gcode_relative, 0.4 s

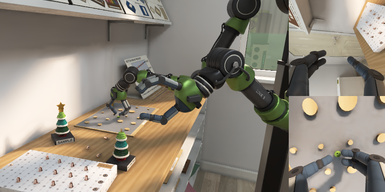R 636 -311 822, 0 0 -100, -93 38 0, 18, tips 0 -18 129, 12 17 131, -12 17 130. L 507 337 1093, 96 26 -13, -13 -3 -99, 53, tips 0 35 145, 12 -35 146, -12 -35 146. Base. Camera 512 907 1265, -1 -96 -26, -100 0 4

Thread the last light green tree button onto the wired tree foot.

T1 G91 G1 X0.0 Y0.7 Z-9.2 A0.0 B0.0 C-1.2 S17.1
T1 M100 (thumb) 0.0 1.4 0.1
T2 G91 G1 X0.0 Y0.0 Z0.0 A0.0 B0.0 C0.0 S53.3
